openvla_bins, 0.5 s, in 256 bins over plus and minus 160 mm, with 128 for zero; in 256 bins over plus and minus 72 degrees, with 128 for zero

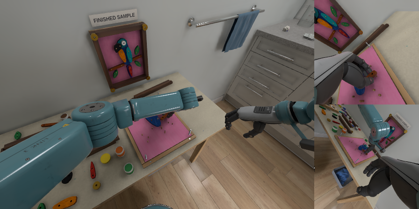R 290 92 464, 0 66 75, -77 -48 42, 44, tips 15 17 125, 23 75 125, 6 76 126. L 46 46 637, 1 67 74, 63 57 -52, 11, tips 15 -32 124, 24 -58 125, 6 -58 125. Base. Head 0 49. Camera 554, 0 -66 -75

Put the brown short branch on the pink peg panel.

128 128 128 128 128 128 116 128 128 128 128 128 128 128 128 128 129 129 129 127 127 127 0 128 128 128 128 128 128 128 128 128 128 128 128 128 128
